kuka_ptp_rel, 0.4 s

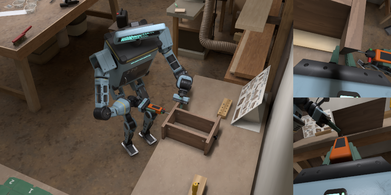R joints 66 30 -115 117 -70 -82 -75, 358 -27 789, 90 43 3, 43 -90 0, 42. L joints 51 16 -28 110 45 -87 158, 505 61 821, 28 -55 -79, -90 -44 0, 18. Torso joints 398. Base. Camera 1604 -898 2312, -62 40 -68, 58 81 -5

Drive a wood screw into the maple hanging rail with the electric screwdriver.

R: PTP_REL {A1 0.28, A2 -0.31, A3 0.47, A4 -0.49, A5 0.57, A6 0.48, A7 0.12}
R: GRIP(32.2)
L: PTP_REL {A1 -0.29, A2 -0.08, A3 -0.17, A4 0.45, A5 -0.29, A6 -0.07, A7 0.29}
L: GRIP(0.0)
